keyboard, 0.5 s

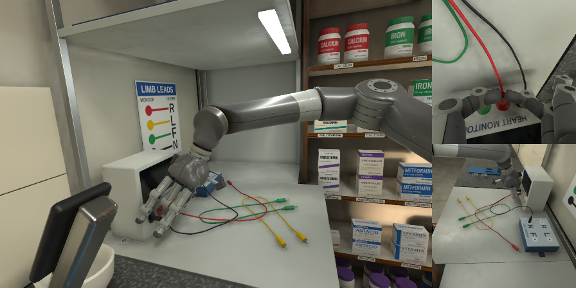R -141 303 602, -47 88 -2, -34 -21 -91, 5, tips 0 -17 159, 30 102 174, 0 11 161, -30 95 176. Base. Camera 352, -1 19 98, 100 6 0

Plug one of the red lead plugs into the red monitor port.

> a6 r1 w1 x5 thumb 0 9 -8 middle 0 -14 -13
